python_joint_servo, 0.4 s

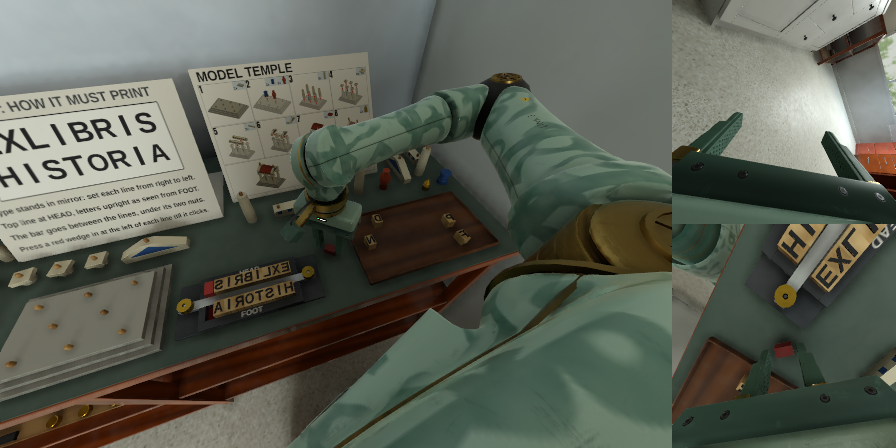R joints 101 53 -94 132 118 -105 -8, 401 -198 839, -1 -1 -100, 87 50 -1, 35. L joints 2 8 33 23 -4 -80 48, -98 413 401, -86 11 -49, -28 70 65, 110. Torso joints 206. Base. Head -38 51. Camera 186 -47 1233, 49 -39 -78, -62 -79 0
right.servo_j([1.766, 0.923, -1.642, 2.298, 2.056, -1.834, -0.132])
right.gripper.move(0.035)
left.servo_j([0.037, 0.147, 0.581, 0.404, -0.063, -1.399, 0.845])
left.gripper.move(0.110)
torso.move(0.206)
base.move(0.000, 0.000, 0.000)
head.move(-0.663, 0.893)

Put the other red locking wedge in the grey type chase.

right.servo_j([1.722, 0.922, -1.650, 2.292, 1.997, -1.813, -0.147])
